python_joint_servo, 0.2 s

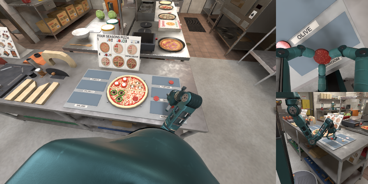R joints 18 19 127 37 -113 144, 460 -55 64, 10 -2 -100, -74 -67 -6, 36, tips 0 -27 136, 23 13 135, -23 13 136. Torso joints 626. Base. Head 25 55. Camera 95 31 650, 52 24 -82, 43 -90 0
arm.servo_j([0.309, 0.340, 2.217, 0.654, -1.965, 2.518])
arm.gripper.move(0.036)
arm.move_thumb(0.000, -0.027, 0.136)
arm.move_index(0.023, 0.013, 0.135)
arm.move_middle(-0.023, 0.013, 0.136)
torso.move(0.626)
base.move(0.000, 0.000, 0.000)
head.move(0.441, 0.959)

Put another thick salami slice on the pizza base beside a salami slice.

arm.servo_j([0.205, 0.331, 2.240, 0.688, -1.968, 2.490])
arm.gripper.move(0.022)
arm.move_thumb(0.000, -0.024, 0.134)
arm.move_index(0.019, 0.011, 0.134)
arm.move_middle(-0.019, 0.011, 0.133)
